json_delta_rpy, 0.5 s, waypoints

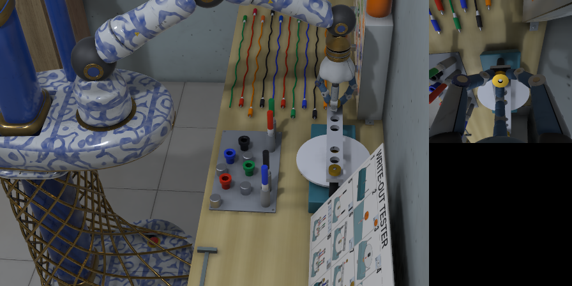R 658 63 137, 0 0 -100, 80 -60 0, 24, tips 0 -20 146, 18 9 147, -18 9 146. Base. Camera 544 -1331 1302, -11 72 -68, 99 8 -7

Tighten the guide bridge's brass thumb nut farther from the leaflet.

{"arm": {"position": {"x": 0.4, "y": -1.3, "z": 1.6}, "rotation": {"roll": -0.5, "pitch": -0.1, "yaw": -2.7}, "grip": 0.21, "thumb": {"thumb_x": 0.0, "thumb_y": -2.9, "thumb_z": -0.3}, "index": {"index_x": 2.7, "index_y": 1.9, "index_z": -0.6}, "middle": {"middle_x": -1.8, "middle_y": 1.4, "middle_z": 0.4}}, "base": {"forward": 0.1, "left": 0.0, "turn_left": 0.0}}
